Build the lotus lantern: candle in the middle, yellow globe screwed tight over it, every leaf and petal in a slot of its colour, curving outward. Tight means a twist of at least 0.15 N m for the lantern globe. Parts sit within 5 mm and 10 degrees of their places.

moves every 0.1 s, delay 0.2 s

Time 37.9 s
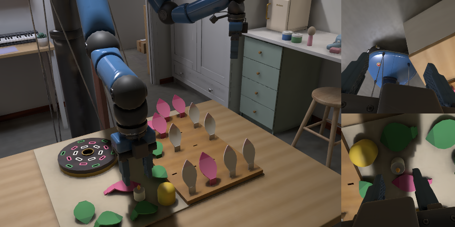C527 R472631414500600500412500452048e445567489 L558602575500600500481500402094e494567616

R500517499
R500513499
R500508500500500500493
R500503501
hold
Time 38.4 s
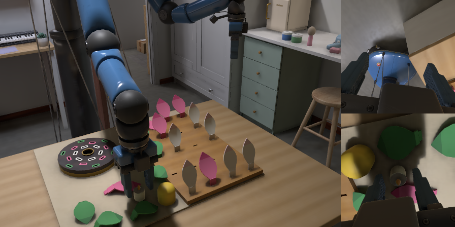C527 R472640414500600500413500451048e445566488 L558602575500600500481500402094e494567616

hold
R500500500500500500493
hold
R499500500500500500493
hold
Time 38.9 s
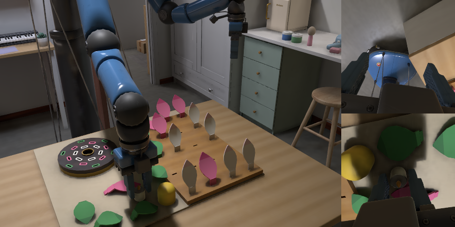C527 R472640414500600500413500451034e445566488 L558602575500600500481500402094e494567616

R500499500500500500493
hold
R500499500500500500493
R500494501500500500504
R498489502
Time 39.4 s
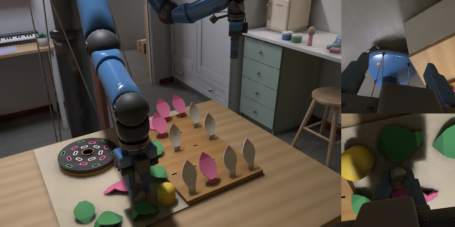C527 R472640414500600500413500451027e445566487 L558602575500600500481500402094e494567616

R492487508
R485487516
R476489527
R469491535
R465493539
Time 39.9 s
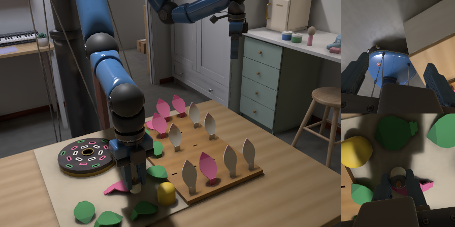C527 R469635417500600499413500451027e443570493 L558602575500600500481500402094e494567616

R463494541
R462495542
R462495543
R463495543
R465495542
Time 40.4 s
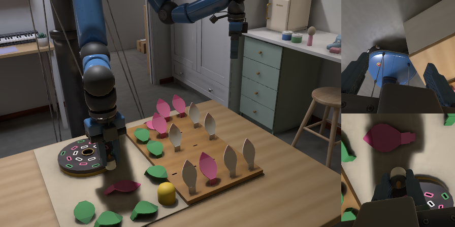C527 R450631437500600499413500451027e432582515 L558602575500600500481500402094e494567616

R469496537
R475499530
R485505517
R494509507
R498507502
